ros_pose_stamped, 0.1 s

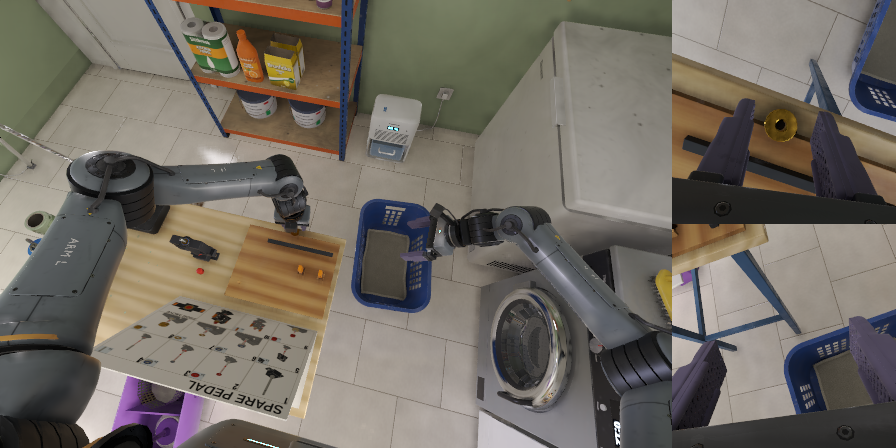R 498 -136 94, -3 65 -76, 99 -8 -11, 94. L 486 207 41, 5 9 -99, 16 -98 -8, 44. Base. Camera 214 13 845, 35 8 -93, 23 -97 0
right_pose: {position: {x: 0.4979, y: -0.1365, z: 0.0942}, orientation: {x: -0.701, y: -0.622, z: -0.219, w: 0.270}}
right_gripper: {position: 0.0940}
left_pose: {position: {x: 0.4861, y: 0.2075, z: 0.0411}, orientation: {x: -0.995, y: -0.082, z: -0.028, w: 0.041}}
left_gripper: {position: 0.0444}
base: {forward: 0.0000, left: 0.0000, turn_left: 0.000}

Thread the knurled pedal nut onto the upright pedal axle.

right_pose: {position: {x: 0.4981, y: -0.1364, z: 0.0943}, orientation: {x: -0.701, y: -0.622, z: -0.219, w: 0.270}}
left_pose: {position: {x: 0.4858, y: 0.2080, z: 0.0393}, orientation: {x: -0.995, y: -0.082, z: -0.029, w: 0.040}}
